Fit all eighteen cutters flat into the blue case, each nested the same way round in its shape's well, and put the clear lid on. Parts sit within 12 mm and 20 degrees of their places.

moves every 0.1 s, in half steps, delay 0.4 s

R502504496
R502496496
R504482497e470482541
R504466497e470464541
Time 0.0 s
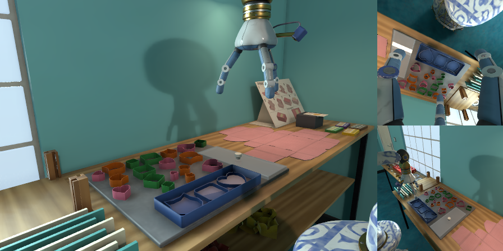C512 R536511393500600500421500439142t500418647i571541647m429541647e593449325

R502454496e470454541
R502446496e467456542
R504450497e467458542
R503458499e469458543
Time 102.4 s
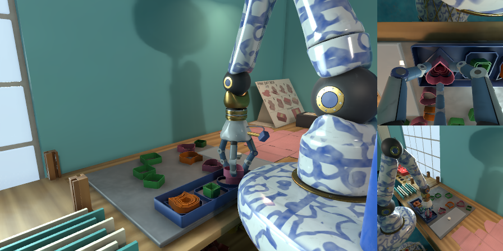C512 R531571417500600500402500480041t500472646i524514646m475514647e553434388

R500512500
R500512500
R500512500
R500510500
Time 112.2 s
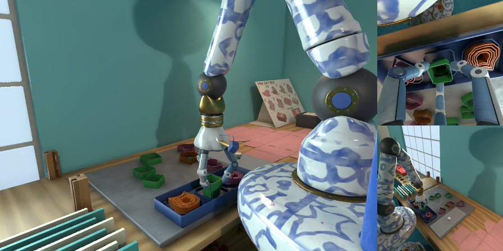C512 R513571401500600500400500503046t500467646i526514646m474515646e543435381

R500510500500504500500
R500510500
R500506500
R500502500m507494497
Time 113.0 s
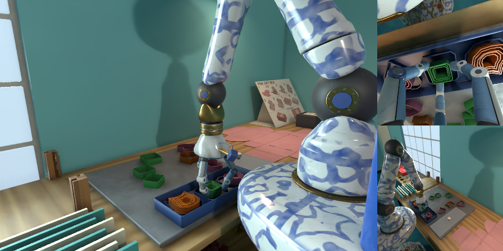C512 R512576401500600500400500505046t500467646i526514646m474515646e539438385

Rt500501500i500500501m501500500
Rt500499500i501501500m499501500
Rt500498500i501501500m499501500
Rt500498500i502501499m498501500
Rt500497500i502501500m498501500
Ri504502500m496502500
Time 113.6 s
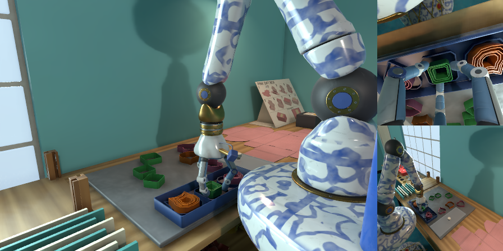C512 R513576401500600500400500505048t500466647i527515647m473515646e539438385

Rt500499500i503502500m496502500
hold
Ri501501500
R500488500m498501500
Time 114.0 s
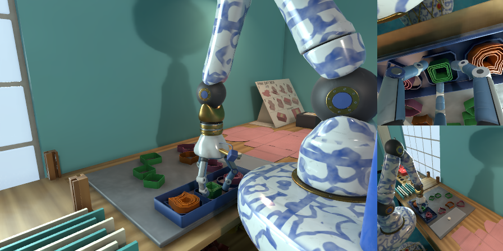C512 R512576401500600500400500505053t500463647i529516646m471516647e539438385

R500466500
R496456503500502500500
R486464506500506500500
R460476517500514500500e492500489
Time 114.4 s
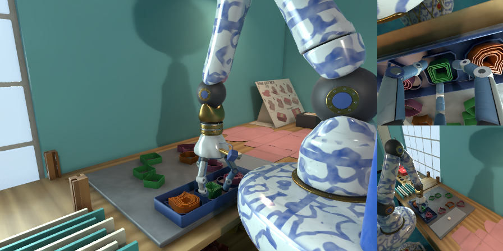C512 R513576401500600500400500505057t500463647i532518646m469518646e539438385

R427482532500526500500
R407488542500534500500
R400494545500534500500
R401498544500534500500
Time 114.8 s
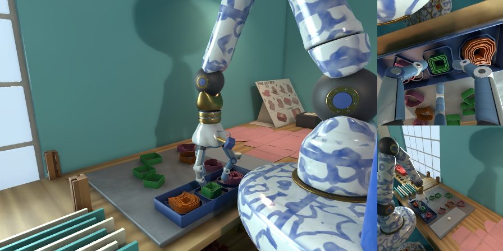C512 R510568402500600500400500508058t500463647i532518646m467519646e544434380

R404504543501536503500
R410510539501532503500
R424512533502526501500
R445512524502520501500
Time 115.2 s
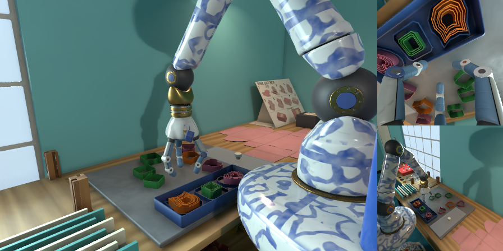C512 R491566411501600500405501531058t500463647i532518646m467519646e535439382

R470516514501512503500
R487516507
hold
hold
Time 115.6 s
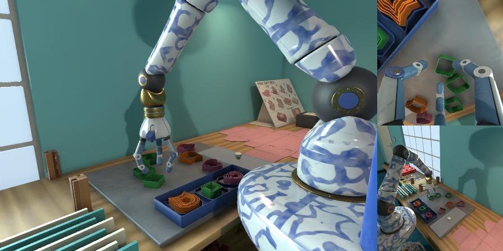C512 R473568418501600500414501551058t500463647i532518646m467519646e523447386

hold
R500506500t500495500i505503500m496503500
R498512499
R498518499m497502500
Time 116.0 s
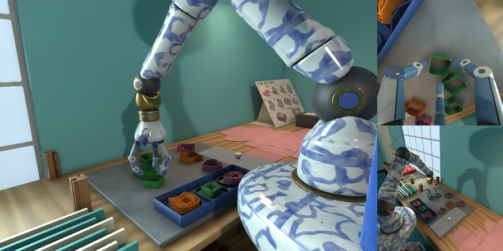C512 R470571419500600500416500554058t500463647i532518646m467519646e519451387

R500522500
R499528502
R500528500
R500516500
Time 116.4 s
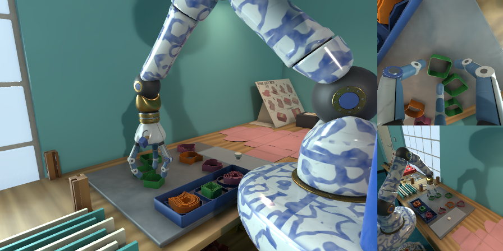C512 R470572419500600500416500554066t500459647i535520646m464521646e519451388

hold
R500500500
hold
Rt500503500i498499500m502499500
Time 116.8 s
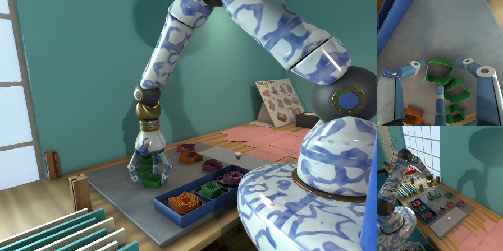C512 R470578419500600500416500554068t500458647i536521646m464521646e516454389

Rt500505500i496498500m504498500
Rt500505500i496498500
Rt500505500i496498500m504497500
Rt500504500i496498500m504497500
Rt500503499i496498499m504498499
Rt500506498i492496498m508496498
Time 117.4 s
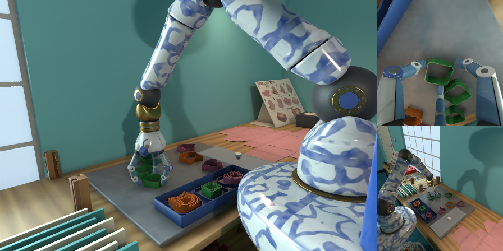C512 R470578419500600500416500554066t500459647i536520646m465521646e516454389

Rt500508498i490494497m510495497
Rt500507498
hold
hold
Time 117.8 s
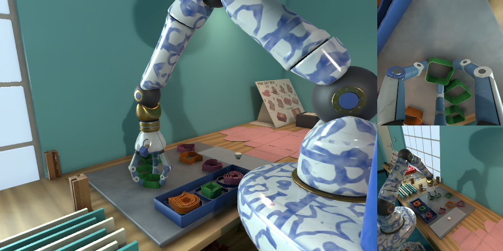C512 R470578419500600500416500554056t500464647i532518647m469518647e516454389

R500476500
R503454499
R512444495500504500500
R530450486500510500500
R573464468500526500500
R616478449498542499500
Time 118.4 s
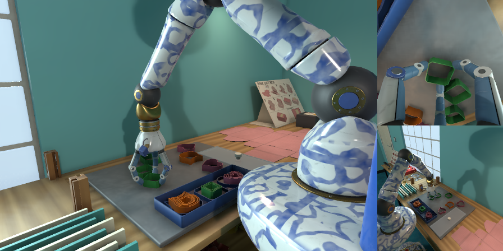C512 R470576419500600500416500554054t500466646i531518646m470518646e517453389

R634492441498550499500
R629504442499548497500
R611510449499540497500
R590514461499532497500
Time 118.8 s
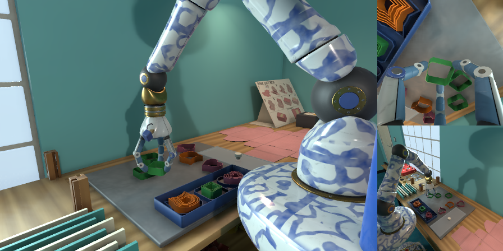C512 R474567417499600500419499559054t500466646i531518646m470518646e525445384

R558522476499522497500
R527526487499512497500
R510518494
hold
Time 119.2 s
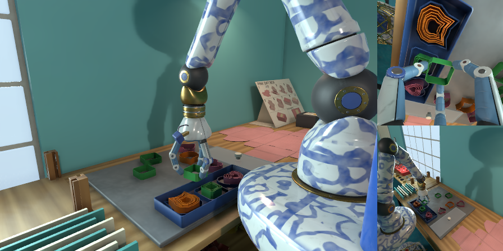C512 R501566406499600500444499583054t500466646i531518646m470518646e540435376

hold
hold
R499500502
R499502502500498500500
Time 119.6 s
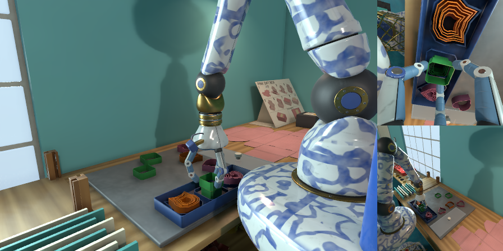C512 R512570401500600500456500590054t500466646i531518646m470518646e540435376

R499508502
R499514502
R500516500
R500514500
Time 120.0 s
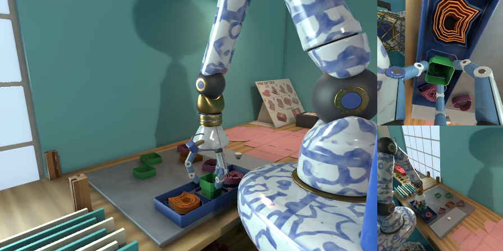C512 R512571401500600500455500589054t500466646i531518646m470518646e540435376

R500512500500502500500
R500512500
R500510500
R500508500
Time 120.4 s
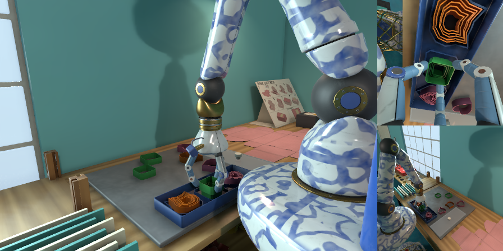C512 R512573401500600500455500589054t500466646i531518646m470518646e538436378

hold
hold
hold
Rt500503499i495497499m504498499
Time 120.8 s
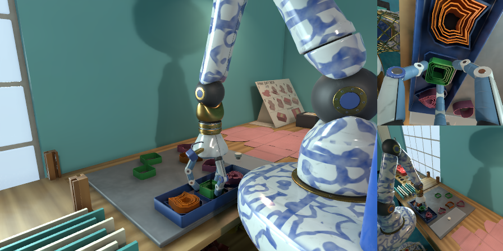C512 R512576401500600500456500590054t500466646i531518646m470518646e535438379

Rt500501500i499500500m501500500
Rt500499500i501501500m499501500
Rt500498500i501501500m499501500
Rt500498500i502501500m498501500
Rt500497500i502501500m498501500
hold
Rt500498500
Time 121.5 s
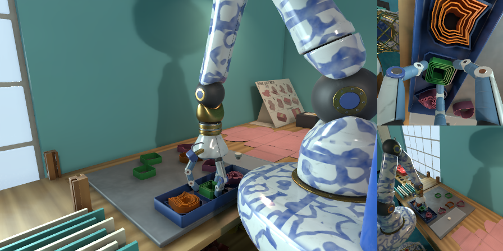C512 R512576401500600500456500590057t500465646i533519647m468519646e535438380

R500488500m498501500
R500466500
R502456505499502502500
R502464517500506500500t500499500
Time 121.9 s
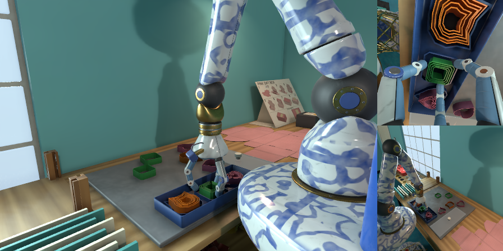C512 R512576401500600500456500590062t500462646i535520647m467519646e535438380

R506476555500520500500
R510482604500540500500
R515488636500552500500
R516498643500554500500e468530558
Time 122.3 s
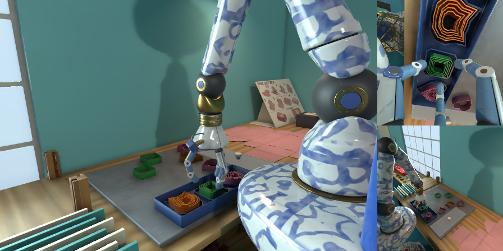C512 R512570402499600500457500590063t500461646i535520647m466520646e540435377

R516506630501548498500
R514512608501540498500
R510516577503530499500
R506518546502518501500
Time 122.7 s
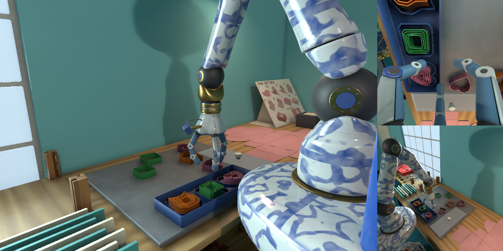C512 R514566421500600500480500598064t500460646i535520647m466520646e540436382

R502516519502508501500
hold
hold
hold
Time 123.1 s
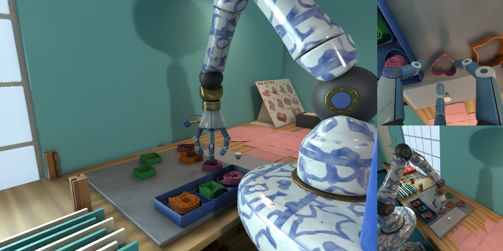C512 R517569444500600499510501599064t500460646i535520647m465520646e534444394

hold
R497516501
R496532503
R496536503
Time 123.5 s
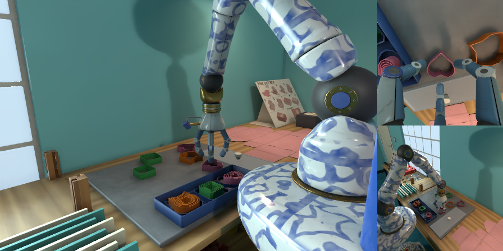C512 R517571446500600500514500599064t500460646i535520647m465520646e533445396

R500528500
R501516498
hold
hold
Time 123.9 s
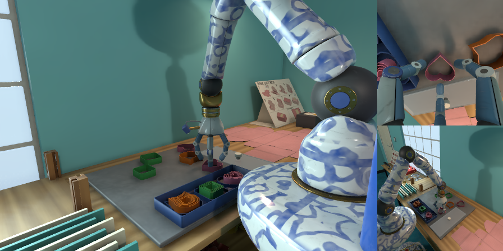C512 R516575447500600499514500599064t500460646i535520647m465520646e532447398

hold
hold
Rt500502500i498499500m502499500
Rt500504500i496498500m504498500
Rt500504500i496498500
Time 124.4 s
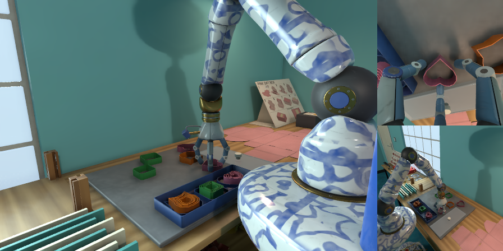C512 R516578446500600500514500599064t500460646i535520647m465520646e530449401

Rt500504500i496498500m504498500
Rt500504500i496498500m503498500
Rt500504500i496498500m503498500
Rt500501500
Rt500504499i494496498m506496498
Rt500507498i491494497m510494497
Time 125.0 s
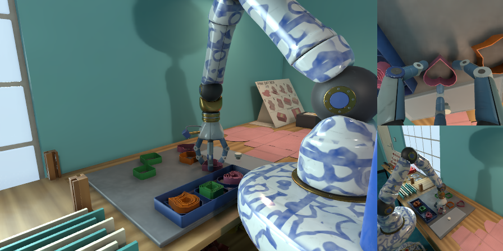C512 R516578446500600500514500599054t500465646i530518646m470518646e530449400

Ri491495497m509495497
hold
hold
R500476500
R501454498500498500500
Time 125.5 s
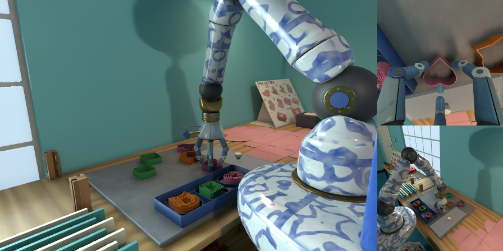C512 R516578446500600500514500599049t500467646i528516646m471516646e530449400

R504446493500488500500
R508452484500472500500
R516468470500442500500
R524484454500414500500
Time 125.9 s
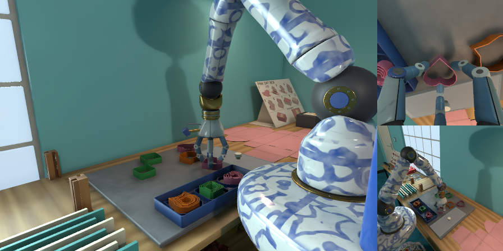C512 R516575447500600500514500599049t500467646i528516646m472516646e531448399

R527494447501402498500
R527496447501400498500
R526498446498400499500
R527500447498400499500
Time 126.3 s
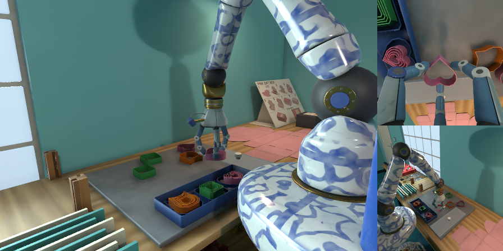C512 R519566442500600500482500598049t500467646i528516646m472516646e538441393

R527504448498400499500
R527506448498402499500
R524506454498414499500
R519508463500430500500
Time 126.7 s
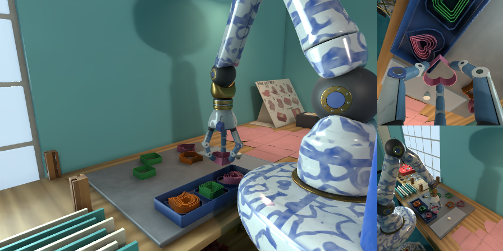C512 R525566430500600500420500560049t500468646i528516646m472516646e547436389

R512516477500456500500
R505522489498478499500
R502516496
hold
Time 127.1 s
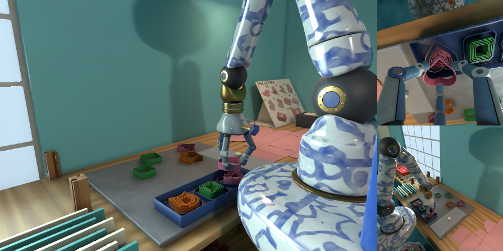C512 R530567420500600500400500497049t500468646i528516646m472516646e553433386

R500500500
hold
hold
hold
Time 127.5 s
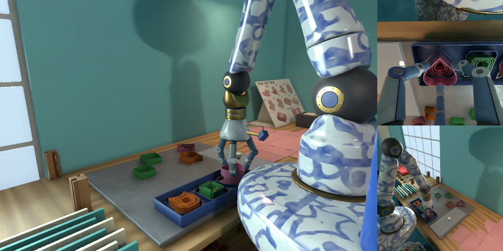C512 R531570417500600499402500481049t500468646i528516646m472516646e553434388

R501500498
R503504499
R503510499502498501500
R502516501i491497498m508495498
R500516500500500500500
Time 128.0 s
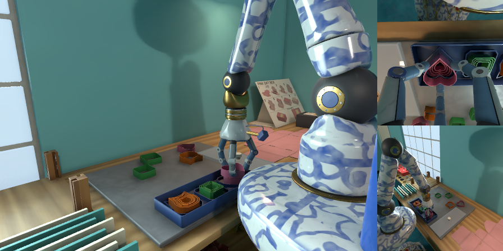C512 R531570417500600499402500482049t500468646i528516646m472516646e553434388

R500514500
R500512500
R500512500
R500510500
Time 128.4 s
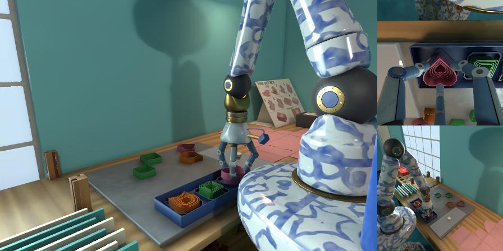C512 R531572417500600500402500481049t500468646i528516646m472516646e552435390

R500506500
hold
hold
R500500500t500504499i494497498m507496498
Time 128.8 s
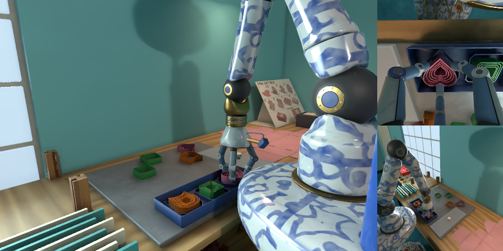C512 R531575417500600500402500481049t500468646i527516646m471516646e550437393

Rt500501500i498499500m502499500
Rt500499500i501500500m499500500
Rt500499500i501501500m499501500
Rt500498500i502501500m498501500
Rt500498500i502502500m498501500
Rm498501500
Ri502502500m498501500
R500496500i502501500
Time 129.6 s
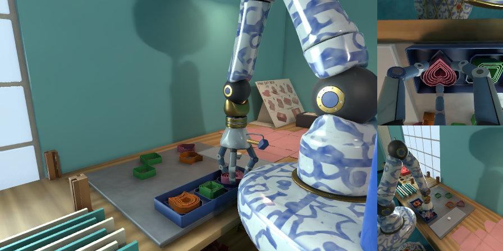C512 R531576417500600500402500481052t500466646i528516646m470517646e549437393

R500478500m499501500
R500458500i502501500m500501500
R495458509500502500500t500499500i501500500
R488470528500506500500
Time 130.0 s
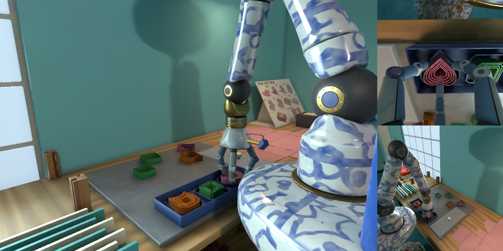C512 R531576417500600500402500481056t500464646i530518646m468518646e549437393

R468480571500514500500t500499500
R453482609498520499500
R447484626500522500500
R447488626502524501500
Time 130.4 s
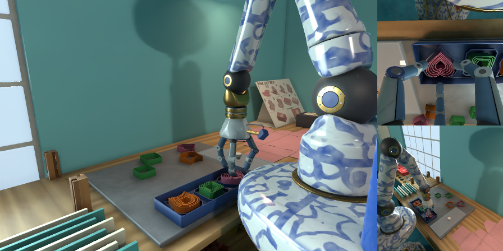C512 R531569419500600500402500482058t500464646i532519646m468519646e553434388

R447492621502524501500
R447498621502524501500e456552559
R447502621502524501500
R445506620502522501500
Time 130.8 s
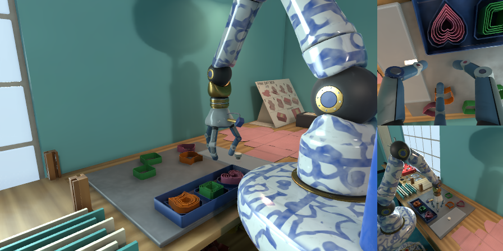C512 R521565441500600499400500496058t500463646i532519646m468519646e550438396

R446510623502522501500
R449514620504522502500
R455516605504520500500
R463514585504516500500
